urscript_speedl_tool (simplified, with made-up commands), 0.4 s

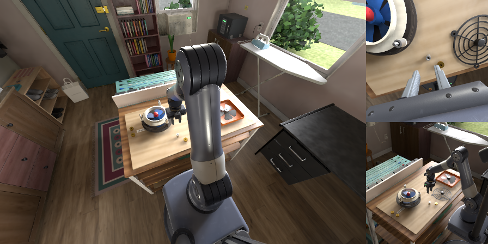R -43 613 483, -1 100 1, 94 0 34, 35. Base. Head -22 52. Camera 797, 0 79 62, 100 0 0

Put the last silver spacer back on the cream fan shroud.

speedl(in_tool([-0.018, 0.004, 0.161, 0.00, 0.00, 0.00]), a=5)
rq_move(174)
set_base([0.000, 0.000, 0.000])
set_head([0.00, 0.00])
